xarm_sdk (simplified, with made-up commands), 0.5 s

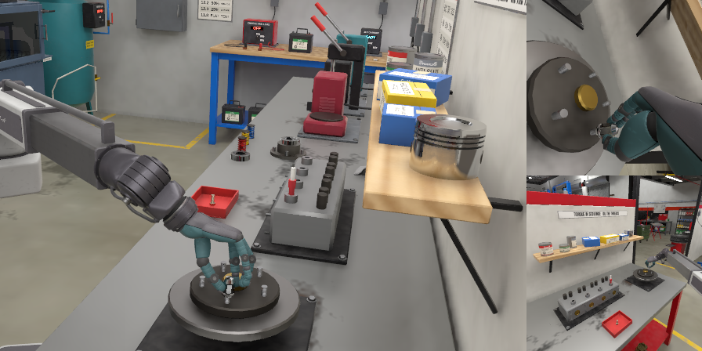R 243 -874 142, 3 -39 -92, 98 -19 11, 18, tips 16 35 122, 22 65 123, 4 72 123, -12 73 120, -28 75 107. Camera -241 -1651 660, 54 77 -33, 83 -56 6
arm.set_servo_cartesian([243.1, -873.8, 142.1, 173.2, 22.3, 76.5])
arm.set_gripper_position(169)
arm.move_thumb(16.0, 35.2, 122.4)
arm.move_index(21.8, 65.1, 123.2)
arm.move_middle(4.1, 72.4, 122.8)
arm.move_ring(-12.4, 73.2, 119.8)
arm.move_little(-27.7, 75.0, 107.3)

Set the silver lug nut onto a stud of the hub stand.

arm.set_servo_cartesian([242.0, -872.4, 137.8, 173.2, 22.3, 76.5])
arm.set_gripper_position(35)
arm.move_thumb(17.0, 41.0, 120.5)
arm.move_index(21.3, 59.0, 122.1)
arm.move_middle(4.0, 72.4, 122.8)
arm.move_ring(-12.5, 73.1, 119.9)
